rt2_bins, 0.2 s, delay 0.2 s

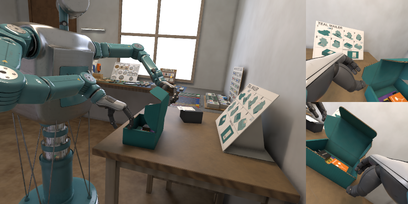R 454 -108 880, 23 17 -96, 97 -1 24, 52, tips 15 13 124, 22 80 125, 4 79 125. L 576 177 950, 5 -80 -60, -100 -5 -1, 31, tips 15 -24 124, 21 -70 126, 4 -70 125. Base. Camera 746 -730 1152, -26 94 -23, 96 28 8

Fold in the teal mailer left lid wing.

0 128 128 128 128 128 128 114 128 128 128 128 128 128 128 128 128 128 123 127 128 128 128 173 128 128 128 128 128 128 128 128 128 128 128 128
